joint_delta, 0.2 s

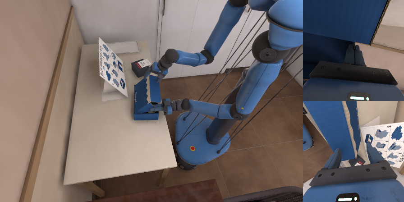R joints -35 9 110 -19 -98 114, 502 -8 230, 46 -7 -89, 89 10 45, 77. L joints -30 -15 80 -112 -45 125, 486 153 121, 98 19 -5, -20 98 -4, 6. Torso joints 776. Base. Camera 463 743 1002, 3 -59 -80, -100 -8 3

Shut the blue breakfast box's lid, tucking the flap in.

R515554442575449494500 L501501498500501500494 B500500500
